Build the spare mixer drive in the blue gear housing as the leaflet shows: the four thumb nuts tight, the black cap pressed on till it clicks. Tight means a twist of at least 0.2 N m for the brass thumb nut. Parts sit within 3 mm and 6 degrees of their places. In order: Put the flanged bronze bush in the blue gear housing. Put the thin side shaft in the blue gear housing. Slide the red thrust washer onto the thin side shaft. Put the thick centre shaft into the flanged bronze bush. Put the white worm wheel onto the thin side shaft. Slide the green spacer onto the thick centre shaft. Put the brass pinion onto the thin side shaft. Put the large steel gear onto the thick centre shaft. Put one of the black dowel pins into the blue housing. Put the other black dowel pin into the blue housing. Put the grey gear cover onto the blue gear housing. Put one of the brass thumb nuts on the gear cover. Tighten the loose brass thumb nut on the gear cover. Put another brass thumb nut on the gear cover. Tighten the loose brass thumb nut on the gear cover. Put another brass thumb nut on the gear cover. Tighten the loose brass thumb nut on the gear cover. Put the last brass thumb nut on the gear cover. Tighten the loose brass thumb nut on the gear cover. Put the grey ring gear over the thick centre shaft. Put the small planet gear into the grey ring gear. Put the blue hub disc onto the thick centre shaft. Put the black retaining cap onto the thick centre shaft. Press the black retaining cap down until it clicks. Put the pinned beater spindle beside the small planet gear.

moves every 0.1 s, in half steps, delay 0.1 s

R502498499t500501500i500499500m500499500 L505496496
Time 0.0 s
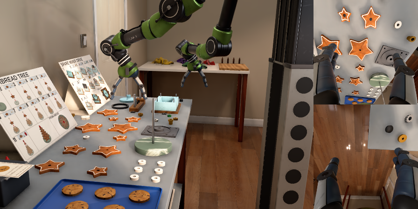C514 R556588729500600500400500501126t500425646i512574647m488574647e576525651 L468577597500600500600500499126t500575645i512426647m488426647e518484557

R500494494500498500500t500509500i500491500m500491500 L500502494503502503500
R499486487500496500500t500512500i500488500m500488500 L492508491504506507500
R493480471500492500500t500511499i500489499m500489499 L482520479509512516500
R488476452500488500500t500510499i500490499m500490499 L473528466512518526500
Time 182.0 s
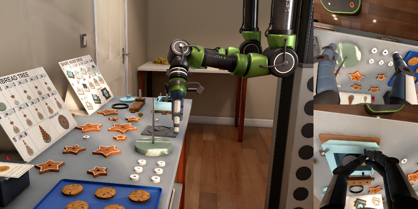C514 R521589661493599491503491400000t500492645i512509647m488505645e610528633 L517579504500600500492500400126t500575645i512426647m488426647e604529525

hold
R504504499
R503504500
R502506499
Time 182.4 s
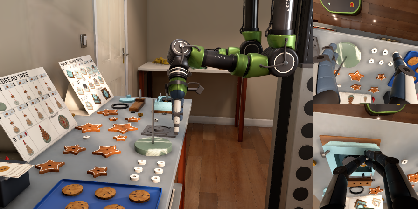C514 R522590661493599491503491400000t500492645i512509647m488505645e611528633 L517579504500600500492500400126t500575645i512426647m488426647e604529525

R502506499
R502506499
hold
hold
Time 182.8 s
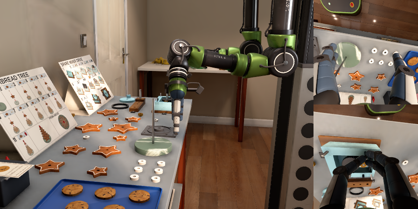C514 R522591660494599491503491400000t500492645i512509647m488505645e611528633 L517579504500600500492500400126t500575645i512426647m488426647e604529525

hold
R501502502
hold
R503502500
hold
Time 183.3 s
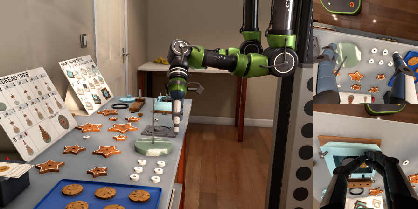C514 R522591661493599491503491400000t500492645i512509647m488505645e611528633 L517579504500600500492500400126t500575645i512426647m488426647e604529525

hold
hold
R500504500
R500506500
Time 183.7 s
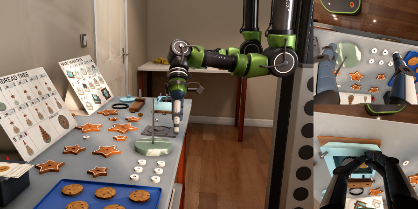C514 R522591660493599491503491400000t500492645i512509647m488505645e611528633 L517579504500600500492500400126t500575645i512426647m488426647e604529525

R500508500
R503506500
R503504500
hold
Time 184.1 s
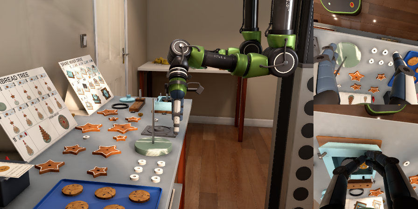C514 R522593660493599491503491400000t500492645i512509647m488505645e611528633 L517579504500600500492500400126t500575645i512426647m488426647e604529525

hold
Rt500503499i500494498
Rt500501500i500498499
Rt500499500i500501500m500501500
Rt500498500i500502500m500503500
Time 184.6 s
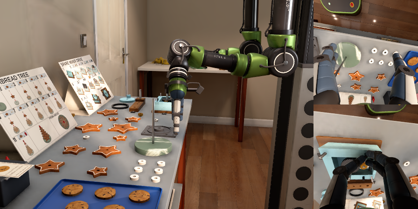C514 R522593661493599491503491400000t500492646i512509647m488505645e611528633 L517579504500600500492500400126t500575645i512426647m488426647e604529525

Rt500497500i500503500m500504500
Rt500496500i500504500m500505501
Rt500495500m500505501
Rm500504501
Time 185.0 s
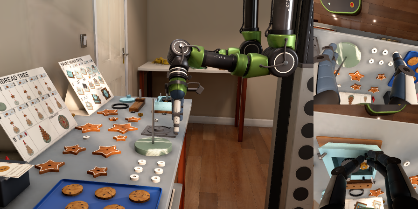C514 R522593661493599491503491400006t500488646i512513647m488509645e611528633 L517579504500600500492500400126t500575645i512426647m488426647e604529525

Rm500503501
Rm500502501
Rm500502501
R503496500i500500499
R503490500m500501500
R503482500
